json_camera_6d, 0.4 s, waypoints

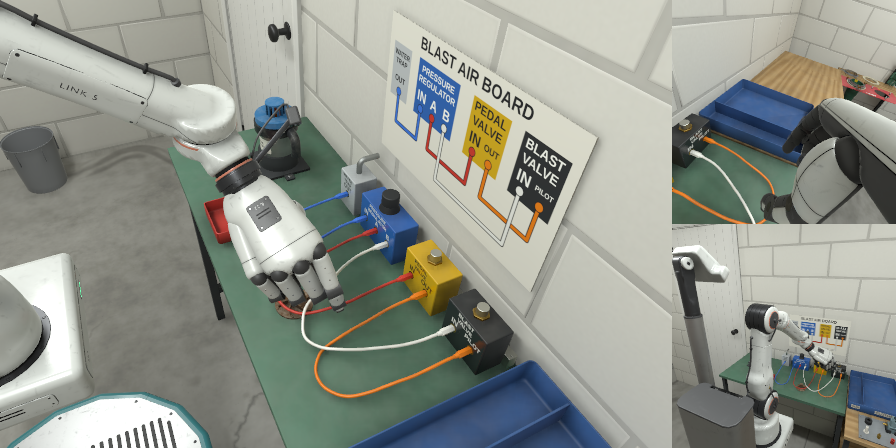R -19 89 744, 33 63 70, 43 56 -71, 45, tips 21 21 176, 21 112 177, 9 62 106, -14 57 94, -31 55 85. Base. Camera 796, 1 -74 -67
{"arm": {"position": [-0.019, 0.089, 0.744], "rotation": [0.840, -0.535, 0.090, 0.431, 0.558, -0.709], "gripper": 0.045, "thumb": [0.021, 0.021, 0.176], "index": [0.021, 0.112, 0.177], "middle": [0.009, 0.062, 0.106], "ring": [-0.014, 0.057, 0.094], "little": [-0.031, 0.055, 0.085]}, "base": [0.000, 0.000, 0.000]}

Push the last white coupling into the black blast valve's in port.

{"done": true}
